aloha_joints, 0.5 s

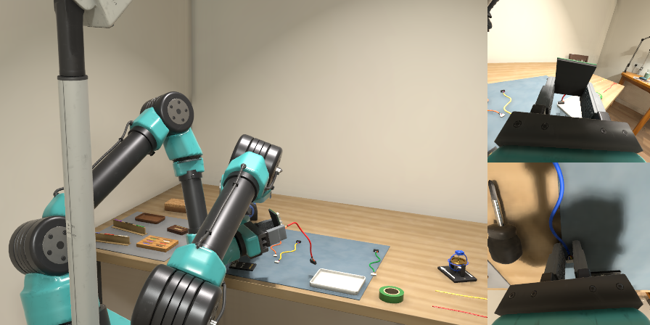R joints -28 74 60 160 -58 12, 635 230 12, -1 1 -100, 48 -88 -1, 17. L joints -3 55 130 155 98 -20, 565 5 153, 88 -42 23, -43 -90 0, 44. Camera -665 -972 739, 72 64 -25, 67 -74 1
[-0.056, 0.952, 2.277, 2.703, 1.718, -0.353, 0.47, -0.495, 1.288, 1.054, 2.794, -1.005, 0.212, 0.18]

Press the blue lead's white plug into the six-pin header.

[-0.057, 0.952, 2.277, 2.703, 1.718, -0.353, 0.36, -0.505, 1.219, 1.084, 2.795, -1.039, 0.250, 0.00]
